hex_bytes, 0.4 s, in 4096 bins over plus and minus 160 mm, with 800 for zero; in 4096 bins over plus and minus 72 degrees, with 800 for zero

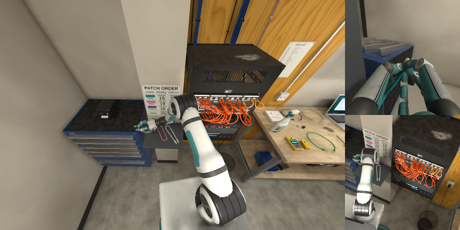R -263 755 562, -93 35 -9, -30 -59 75, 8, tips 0 -8 146, 16 -3 146, 8 12 146, -4 12 143, -9 -3 143. Base. Camera 1813, 0 73 69, 100 0 0

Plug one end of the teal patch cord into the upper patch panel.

7677F1853800800800FFF800800800800800800800800800800800800800800800800800800
